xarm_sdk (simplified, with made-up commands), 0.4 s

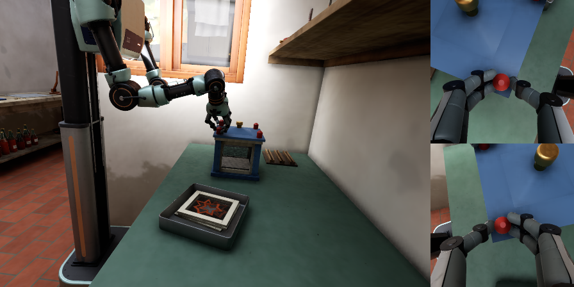R 504 -78 225, 16 52 -84, 96 -29 0, 17, tips 0 -18 145, 12 16 146, -12 16 147. L 524 103 223, 10 -45 -89, -98 -22 0, 16, tips 0 17 145, 12 -16 146, -12 -16 146. Base. Camera 441 -1026 437, 5 96 -28, 100 -3 7
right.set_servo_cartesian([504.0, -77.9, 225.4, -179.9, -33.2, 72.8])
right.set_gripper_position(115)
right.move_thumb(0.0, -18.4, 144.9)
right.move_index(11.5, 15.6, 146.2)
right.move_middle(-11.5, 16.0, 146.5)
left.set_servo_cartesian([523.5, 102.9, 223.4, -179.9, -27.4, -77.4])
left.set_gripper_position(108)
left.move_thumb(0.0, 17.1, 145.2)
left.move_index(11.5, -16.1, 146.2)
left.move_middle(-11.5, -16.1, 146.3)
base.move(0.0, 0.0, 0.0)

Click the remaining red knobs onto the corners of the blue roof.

right.set_servo_cartesian([504.1, -77.9, 226.5, -179.8, -33.2, 72.8])
right.set_gripper_position(129)
right.move_thumb(0.0, -20.3, 145.3)
right.move_index(11.5, 17.1, 146.2)
right.move_middle(-11.5, 17.4, 146.7)
left.set_servo_cartesian([523.6, 102.6, 224.9, -179.9, -27.4, -77.3])
left.set_gripper_position(121)
left.move_thumb(0.0, 18.8, 145.2)
left.move_index(11.5, -17.8, 146.3)
left.move_middle(-11.5, -17.8, 146.4)
base.move(0.1, 0.0, 0.0)
